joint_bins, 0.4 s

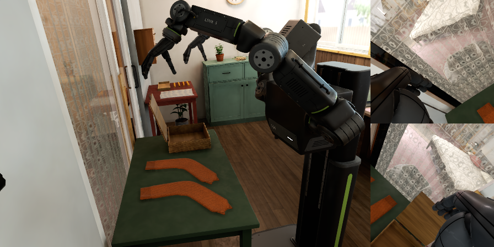R joints 29 137 -6 97 137 -73 4, 353 -422 479, -1 4 -100, 100 -3 -1, 81, tips 13 -10 103, 18 89 104, 3 90 105, -11 90 102, -24 88 86. L joints 144 -15 -135 34 141 -81 37, 566 -61 504, 0 0 -100, -100 0 0, 81, tips 13 10 103, 18 -89 104, 3 -90 105, -11 -90 102, -24 -88 86. Torso joints 650. Base. Camera 629 774 655, -15 -91 -38, -98 19 -9

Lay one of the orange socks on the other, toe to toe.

178 74 55 164 66 141 169 255 128 128 128 128 128 128 128 128 128 128 128 128 128 128 128 128 129 128 129 128 129 128 255 128 128 128 128 128 128 128 128 128 128 128 128 128 128 128 128 128 128 128
